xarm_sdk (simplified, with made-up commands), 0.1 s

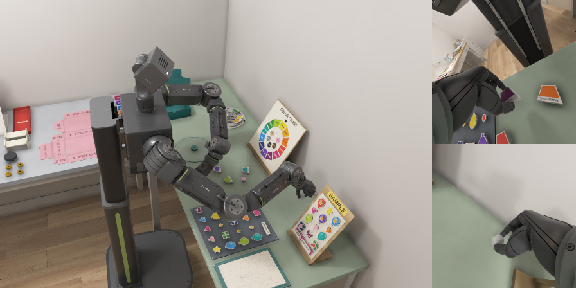R 669 -247 65, -1 0 -100, 100 0 -1, 9, tips 14 23 104, 13 52 105, 5 38 53, -8 36 47, -19 35 43. L 255 -61 56, 1 0 -100, 93 38 1, 16, tips 13 -19 104, 13 -58 105, 5 -36 55, -8 -34 50, -18 -33 45. Base. Camera -49 -1219 1265, 24 74 -64, 96 -27 5
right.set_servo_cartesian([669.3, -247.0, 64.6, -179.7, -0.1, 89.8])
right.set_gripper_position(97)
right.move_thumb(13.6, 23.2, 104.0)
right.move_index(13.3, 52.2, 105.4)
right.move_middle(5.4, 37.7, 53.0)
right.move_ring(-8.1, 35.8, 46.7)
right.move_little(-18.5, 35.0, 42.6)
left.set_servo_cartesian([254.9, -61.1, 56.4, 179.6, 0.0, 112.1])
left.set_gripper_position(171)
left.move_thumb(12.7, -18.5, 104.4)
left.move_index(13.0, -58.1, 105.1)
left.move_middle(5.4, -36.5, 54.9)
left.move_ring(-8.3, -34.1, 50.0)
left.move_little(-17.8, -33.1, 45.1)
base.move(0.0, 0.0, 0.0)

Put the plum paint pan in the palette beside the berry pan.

right.set_servo_cartesian([669.2, -246.7, 64.6, -179.7, 0.0, 89.8])
right.set_gripper_position(0)
right.move_thumb(13.6, 35.2, 101.0)
right.move_index(15.0, 40.9, 102.1)
right.move_middle(5.3, 37.8, 53.0)
right.move_ring(-8.1, 36.0, 46.5)
right.move_little(-18.1, 34.3, 43.2)
left.set_servo_cartesian([279.1, -5.3, 74.9, 180.0, -0.3, 131.6])
left.set_gripper_position(12)
left.move_thumb(13.6, -30.9, 101.6)
left.move_index(14.4, -46.2, 102.2)
left.move_middle(5.4, -37.5, 52.9)
left.move_ring(-8.2, -35.1, 48.0)
left.move_little(-17.8, -34.1, 43.1)
base.move(-0.1, 0.0, 0.0)
